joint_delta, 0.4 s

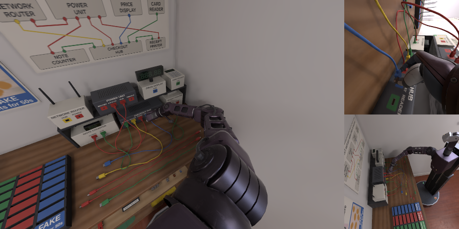R joints 31 61 -47 69 124 -28 -125, 556 -397 43, 67 -23 -71, 34 94 0, 8, tips 13 24 105, 13 53 106, 6 37 53, -8 36 47, -18 35 43. Torso joints 699. Base. Head -52 45. Camera 101 -68 623, 43 -56 -71, -79 -61 0

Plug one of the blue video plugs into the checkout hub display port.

R506492505488501497499492t501511497i502489496r500500500l500500500 B500500500 E501500
